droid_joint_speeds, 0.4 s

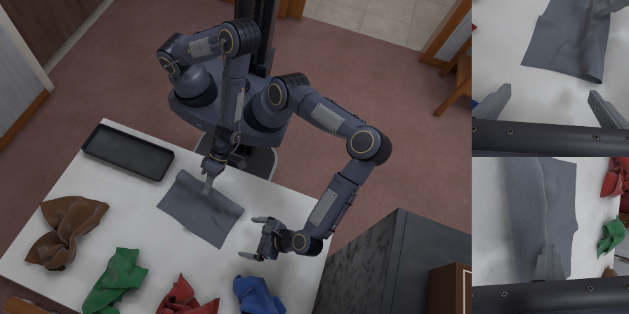R joints -76 68 -28 120 -105 25 78, 405 51 855, 70 -5 -71, 71 -5 71, 0. L joints 46 55 34 83 -5 58 -110, 499 244 856, 0 -71 -71, -100 0 0, 110. Torso joints 529. Base. Camera 798 261 1940, -45 -13 -88, -36 93 5

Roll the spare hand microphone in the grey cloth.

[-0.05, -0.01, 0.04, 0.05, 0.05, 0.04, 0.02, 1.00, 0.00, 0.00, 0.00, 0.00, 0.00, 0.00, 0.00, 0.00, 0.000, 0.000, 0.000, 0.000]
